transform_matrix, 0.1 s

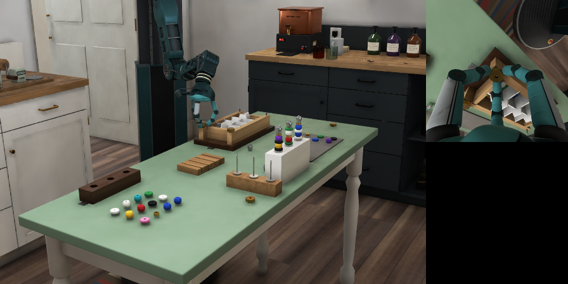R 453 104 82, -1 0 -100, -81 58 0, 26, tips 0 -22 152, 18 10 152, -18 10 152. Base. Camera 2440 -278 644, -93 20 -30, 21 98 -2
matrix: -0.581 -0.814 -0.005 0.453 -0.814 0.581 -0.002 0.104 0.005 0.003 -1.000 0.082; gripper: 0.026; thumb: 0.000 -0.022 0.152; index: 0.018 0.010 0.152; middle: -0.018 0.010 0.152
base: 0.000 0.000 0.000

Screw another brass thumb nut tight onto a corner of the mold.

matrix: -0.182 -0.983 -0.002 0.454 -0.983 0.182 0.003 0.104 -0.003 0.003 -1.000 0.082; index: 0.018 0.011 0.152; middle: -0.018 0.010 0.153
